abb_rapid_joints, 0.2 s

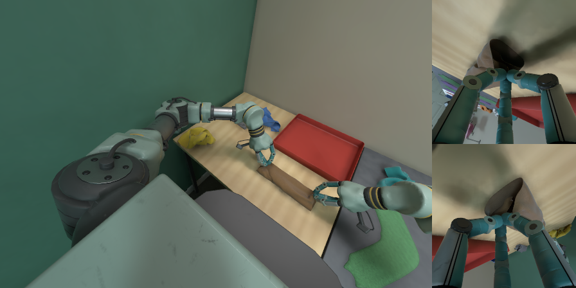R joints 59 45 -71 102 -113 75 99, 486 -118 44, 3 54 -84, -33 80 50, 0, tips 0 -10 143, 7 -1 147, -7 -2 147. L joints 63 40 -75 96 -109 76 90, 495 96 44, -4 -55 -84, 43 75 -51, 2, tips 0 13 144, 8 0 146, -6 0 147. Torso joints 361. Base. Camera 85 49 591, 49 41 -77, 64 -77 0
T_ROB_R: MoveAbsJ [59.4,44.7,-71.2,101.9,-113.4,74.8,99.1], vmax, fine, tool0;
T_ROB_R: g_MoveTo 0.0;
T_ROB_R: Set_thumb [0.0,-9.9,142.7];
T_ROB_R: Set_index [6.5,-1.2,146.8];
T_ROB_R: Set_middle [-6.9,-2.4,147.3];
T_ROB_L: MoveAbsJ [63.1,40.2,-74.8,95.7,-108.6,76.2,89.7], vmax, fine, tool0;
T_ROB_L: g_MoveTo 1.9;
T_ROB_L: Set_thumb [0.0,13.2,144.3];
T_ROB_L: Set_index [7.8,0.4,146.4];
T_ROB_L: Set_middle [-5.9,-0.1,147.1];
Set_torso [361.2];
Set_base [0.0,0.0,0.0];

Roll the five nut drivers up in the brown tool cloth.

T_ROB_R: MoveAbsJ [60.1,43.6,-72.1,100.4,-114.5,75.4,99.5], vmax, fine, tool0;
T_ROB_R: g_MoveTo 3.6;
T_ROB_R: Set_thumb [0.0,-8.4,141.8];
T_ROB_R: Set_index [-8.7,-5.2,138.2];
T_ROB_R: Set_middle [9.0,-5.0,138.0];
T_ROB_L: MoveAbsJ [63.6,39.2,-75.6,94.7,-110.0,76.5,90.4], vmax, fine, tool0;
T_ROB_L: g_MoveTo 2.5;
T_ROB_L: Set_thumb [0.0,8.4,142.1];
T_ROB_L: Set_index [-7.3,3.9,138.4];
T_ROB_L: Set_middle [9.8,5.9,137.7];
Set_base [0.1,0.1,0.0];
